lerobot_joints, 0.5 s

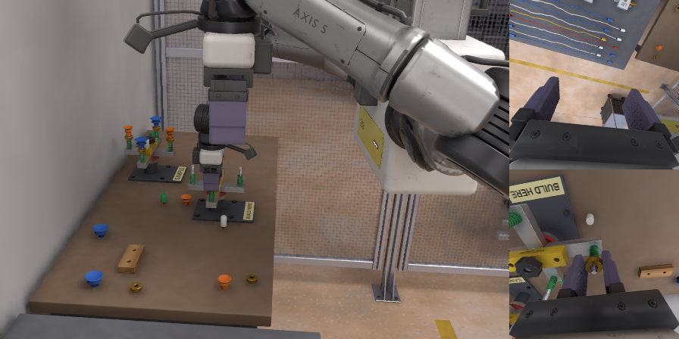R joints 95 50 -122 120 -102 64 -105, 421 -236 986, 0 0 -100, 5 100 0, 25. L joints 153 72 -122 106 116 -113 34, 380 440 1387, 0 0 -100, 0 -100 0, 94. Torso joints 445. Base. Camera 379 1058 1592, -5 -92 -40, -100 4 4
{"right_j1.pos": 95.0, "right_j2.pos": 49.7, "right_j3.pos": -122.4, "right_j4.pos": 119.9, "right_j5.pos": -102.3, "right_j6.pos": 63.5, "right_j7.pos": -105.1, "right_grip.pos": 26, "left_j1.pos": 153.1, "left_j2.pos": 71.7, "left_j3.pos": -121.9, "left_j4.pos": 105.9, "left_j5.pos": 115.7, "left_j6.pos": -112.5, "left_j7.pos": 34.0, "left_grip.pos": 100, "t1.pos": 444.6, "forward.pos": 0.0, "left.pos": 0.0, "turn_left.pos": 0.0}

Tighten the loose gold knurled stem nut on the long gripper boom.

{"right_j1.pos": 91.1, "right_j2.pos": 51.4, "right_j3.pos": -117.0, "right_j4.pos": 119.9, "right_j5.pos": -103.1, "right_j6.pos": 66.9, "right_j7.pos": -38.4, "right_grip.pos": 0, "left_j1.pos": 153.1, "left_j2.pos": 71.5, "left_j3.pos": -121.8, "left_j4.pos": 105.6, "left_j5.pos": 115.9, "left_j6.pos": -112.7, "left_j7.pos": 34.0, "left_grip.pos": 100, "t1.pos": 442.1, "forward.pos": 0.0, "left.pos": 0.0, "turn_left.pos": 0.0}
